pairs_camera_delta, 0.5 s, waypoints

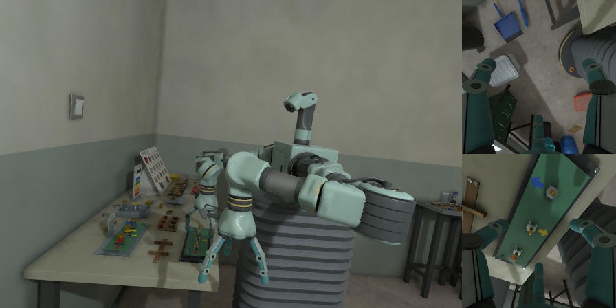R -111 303 1034, -11 99 11, 99 11 7, 110, tips 0 -63 147, 55 32 146, -54 31 146. L 1 274 619, -11 99 11, -14 -13 98, 142, tips 0 82 147, 71 -41 147, -71 -41 147. Base. Camera 488, 11 -99 -11

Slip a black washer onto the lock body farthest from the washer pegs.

R: position x=+3 y=-29 z=-3 rotation rx=+0.1 ry=+0.0 rz=-0.2 grip=-1 thumb thumb_x=+0 thumb_y=+1 thumb_z=+0 index index_x=+0 index_y=+0 index_z=+0 middle middle_x=+0 middle_y=+0 middle_z=+0 | L: position x=+0 y=+0 z=+0 | base forward=+0 left=+0 turn_left=+0.0
